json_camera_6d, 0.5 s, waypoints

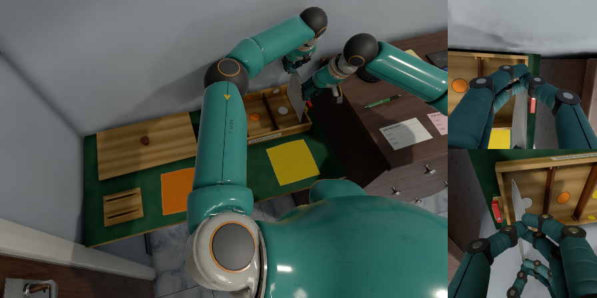R 270 -173 829, -19 23 95, -96 16 -23, 0, tips 0 -3 145, 12 7 145, -12 3 148. L 234 -277 883, 6 15 99, 95 -31 -1, 0, tips 0 4 145, 12 -2 147, -12 -2 146. Base. Camera 814, -3 -48 -87
{"right": {"position": [0.270, -0.173, 0.829], "rotation": [0.209, 0.958, -0.194, -0.960, 0.163, -0.229], "gripper": 0.000, "thumb": [0.000, -0.003, 0.145], "index": [0.012, 0.007, 0.145], "middle": [-0.012, 0.003, 0.148]}, "left": {"position": [0.234, -0.277, 0.883], "rotation": [-0.302, -0.939, 0.166, 0.951, -0.308, -0.014], "gripper": 0.000, "thumb": [0.000, 0.004, 0.145], "index": [0.012, -0.002, 0.147], "middle": [-0.012, -0.002, 0.146]}, "base": [0.000, 0.000, 0.000]}

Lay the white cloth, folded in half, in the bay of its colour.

{"right": {"position": [0.194, -0.106, 0.907], "rotation": [0.208, 0.959, -0.193, -0.960, 0.162, -0.229], "gripper": 0.000, "thumb": [0.000, 0.007, 0.140], "index": [0.012, 0.003, 0.143], "middle": [-0.012, -0.008, 0.143]}, "left": {"position": [0.158, -0.209, 0.962], "rotation": [-0.302, -0.939, 0.164, 0.951, -0.308, -0.014], "gripper": 0.000, "thumb": [0.000, -0.007, 0.139], "index": [0.012, 0.009, 0.142], "middle": [-0.012, 0.006, 0.143]}, "base": [0.000, 0.000, 0.000]}
